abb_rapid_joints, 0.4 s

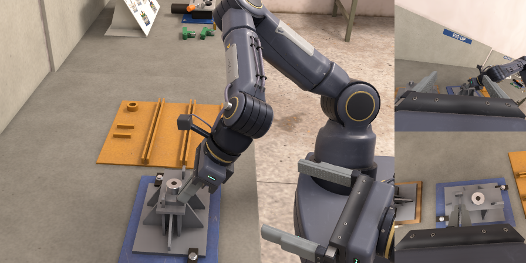R joints -10 55 57 106 -88 79 -78, 426 74 119, 51 -1 -86, 0 -100 1, 5. L joints 38 -32 -32 134 61 84 72, 261 310 323, 88 -47 -7, -44 -86 26, 110. Torso joints 506. Base. Camera 356 801 736, 5 -84 -54, -100 -7 2
T_ROB_R: MoveAbsJ [-9.6,55.2,57.2,106.5,-87.9,78.8,-78.5], vmax, fine, tool0;
T_ROB_R: g_MoveTo 4.7;
T_ROB_L: MoveAbsJ [38.3,-31.8,-31.5,134.2,61.5,83.5,72.4], vmax, fine, tool0;
T_ROB_L: g_MoveTo 110.0;
Set_torso [505.8];
Set_base [0.0,0.0,0.0];

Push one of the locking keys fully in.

T_ROB_R: MoveAbsJ [-8.9,55.9,56.1,103.4,-88.5,77.8,-81.6], vmax, fine, tool0;
T_ROB_R: g_MoveTo 0.0;
Set_base [0.0,0.1,0.0];
